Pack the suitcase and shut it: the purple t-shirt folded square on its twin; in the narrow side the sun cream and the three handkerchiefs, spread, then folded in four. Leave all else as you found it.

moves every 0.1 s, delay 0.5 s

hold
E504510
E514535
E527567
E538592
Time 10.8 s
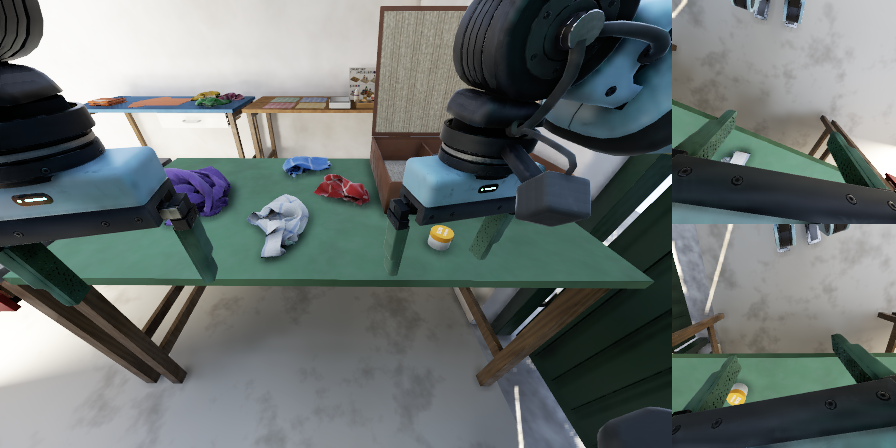C538 R526553295500600501402500479110e601513288 L446547282500600501402500479110e380509245 E488538

E541600
E535586
E522556
hold
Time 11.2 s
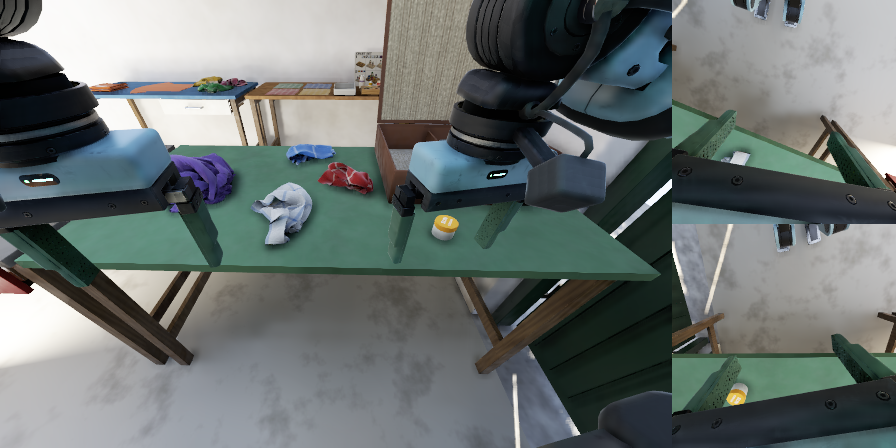C541 R527552295500600501402500480110e602512287 L447546283500600501402500481110e381508248 E489541

hold
hold
hold
hold
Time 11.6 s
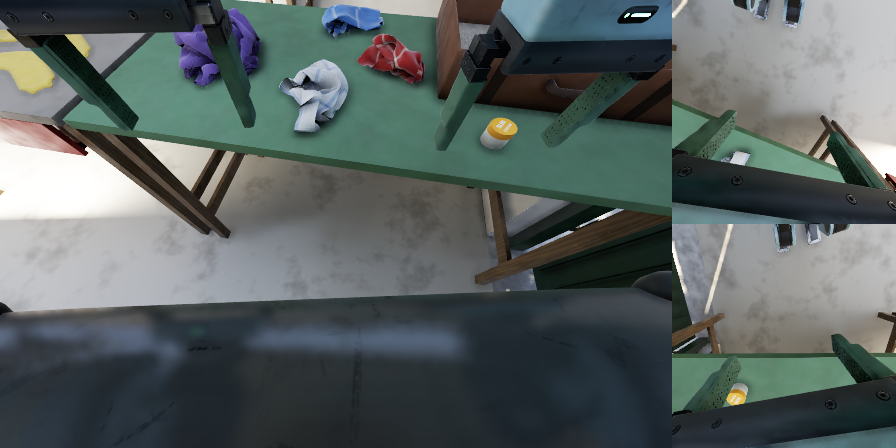C563 R538544295500600501400500496110e611504275 L457538296500600500400500496110e386499271 E498563

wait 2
R500496500e499506505 L500496500e500503504
R500490500e498510510 L500490500e501505507
R500484500e497507511 L500484500e502501507
R500478500501500500500e496502510 L500479499501500500500e503496506
R500473500e494497509 L500473499e504491505
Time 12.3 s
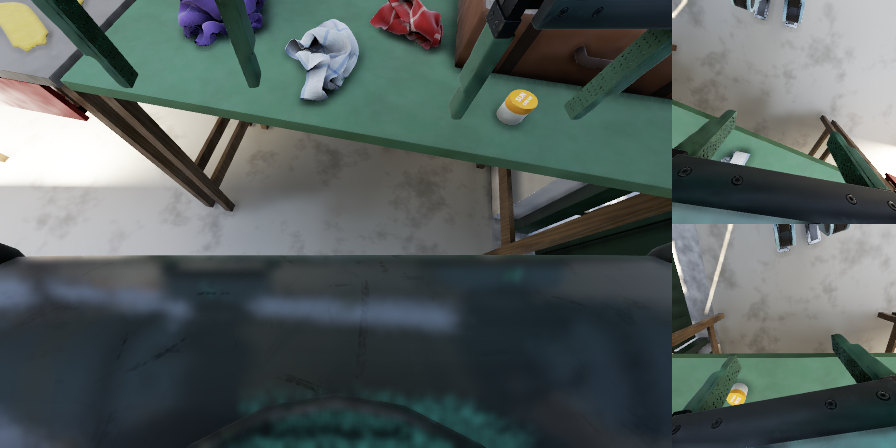C569 R540542295500600501400500500110e612502272 L459536299500600500400500500110e387497277 E500569

R500473499e494493507 L500472500e505488504
R500477500e495490504 L500476500e504486502
R500480500e496490503 L500480500e503486501
R500479500e496489502 L500480500e502485500
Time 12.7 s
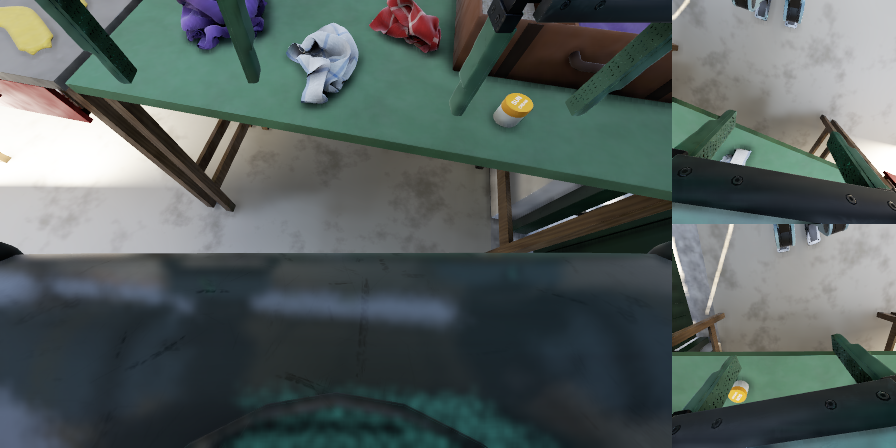C569 R540541296500600501400500500110e612508276 L459535300500600501400500500110e388502280 E500569

R500479500e496488502 L500479500e503485500
R500481500e497488501 L500480500e502486500
R500479500e496486500 L501479500e503485500
R500477500e497483499 L500478500e503483499
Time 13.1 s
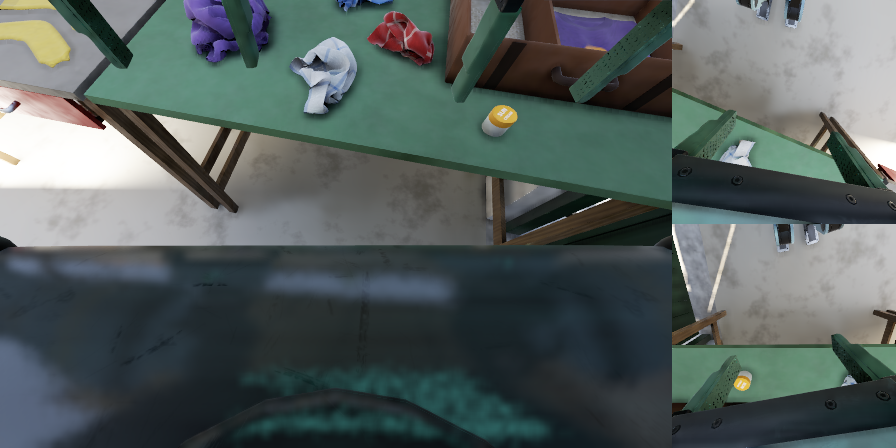C569 R540539299500600502400500500110e609515282 L459533302500600501400500500110e390507284 E500569

R500478500e498481497 L500478500e502483498
R500480500e499480495 L500480500e502484498
R500482500e500480494 L500483500e502486497
R500488500e500483493 L500488501e502490497
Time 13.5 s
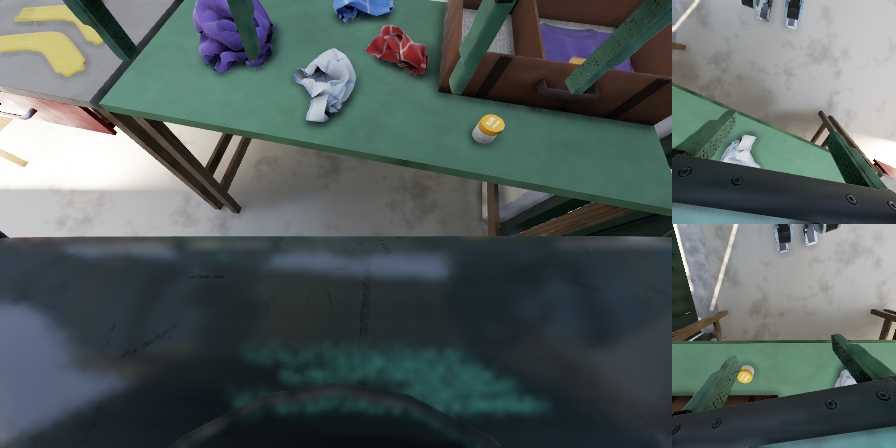C569 R540539301500600502400500500110e608518285 L459533305500600502400500500110e391508287 E500569

R500496501499500500500e500491495 L500496501499500500500e502499500
R500500501 L500500501e501504501
R500503501 L500503501
hold
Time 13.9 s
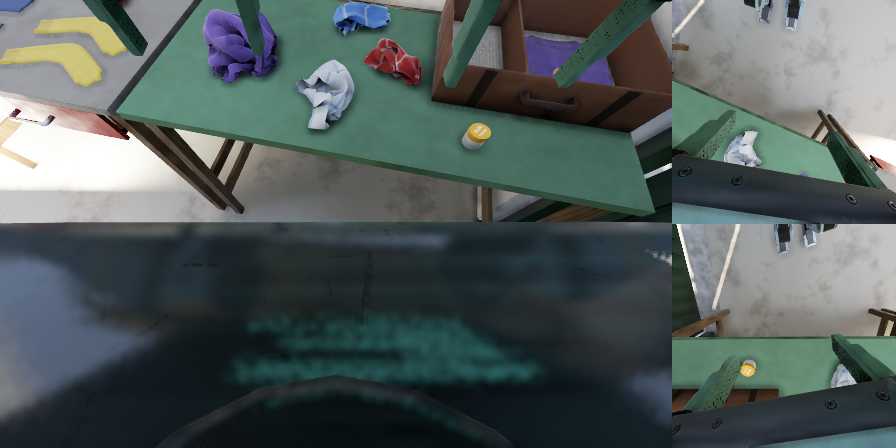C569 R540541306500600502400500500110e606523289 L459535310500600501400500500110e392513291 E500569

hold
hold
B500500496
B500500483
